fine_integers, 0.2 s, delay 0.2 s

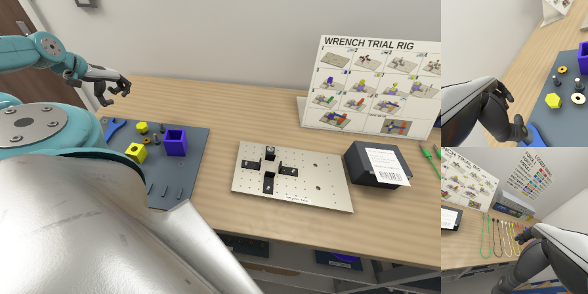R 537 -279 345, 1 1 -100, 100 0 1, 96, tips 15 -12 123, 21 106 124, 4 106 125. L 198 684 118, 0 -1 -100, -97 -25 0, 19, tips 17 -24 107, 17 -71 108, 6 -44 74. Base. Head 50 50. Camera 105 59 519, 42 49 -76, 76 -65 0
53719,-27922,34453,-22231,-22176,-138,9600,1504,-1203,12307,2119,10565,12424,408,10634,12532,19845,68360,11761,24792,-19203,43,1863,1652,-2361,10666,1698,-7082,10772,629,-4367,7394,0,0,0,8682,8667

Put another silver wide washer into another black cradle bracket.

53732,-27916,34447,-22237,-22178,-126,9600,1500,-1198,12309,2123,10560,12426,403,10630,12534,14137,76373,8134,26395,-17008,-84,1852,1648,-2366,10665,1695,-7085,10767,631,-4399,7327,1,-18,0,8661,8662
